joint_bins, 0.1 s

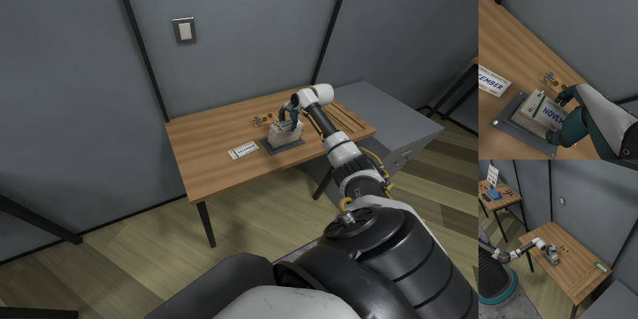R joints 23 52 72 50 -63 -6, 498 -610 111, 0 -3 -100, 99 -16 0, 60, tips 14 9 124, 24 84 125, 6 83 125, -10 43 56, -22 42 51. Torso joints 360. Base. Head -34 49. Camera 70 -50 662, 52 -37 -77, -56 -83 1

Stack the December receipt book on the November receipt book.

128 128 128 128 128 128 173 128 128 128 128 128 128 128 128 128 128 128 129 128 128 130 128 128 128 128 128 128
